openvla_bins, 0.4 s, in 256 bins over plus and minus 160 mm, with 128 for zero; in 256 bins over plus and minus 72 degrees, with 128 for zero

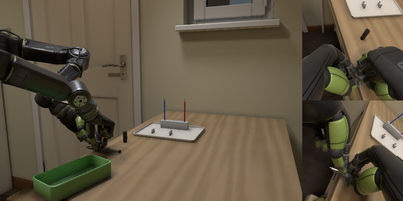R -179 156 898, 1 98 18, 43 -17 89, 6, tips 14 35 124, 24 56 124, 7 57 125, -10 43 56, -22 42 51. L -204 141 916, 50 73 -46, -47 -22 -85, 4, tips 16 -34 124, 16 -60 125, 7 -44 71, -10 -40 64, -21 -39 57. Base. Camera 317, -2 -99 -17

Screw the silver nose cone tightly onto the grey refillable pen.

128 128 129 128 128 128 0 128 128 128 128 128 128 128 128 128 128 128 128 128 128 128 131 132 135 92 125 149 33 128 128 128 128 128 129 128 128 129 128 128 128 128 127 129 128 128 128
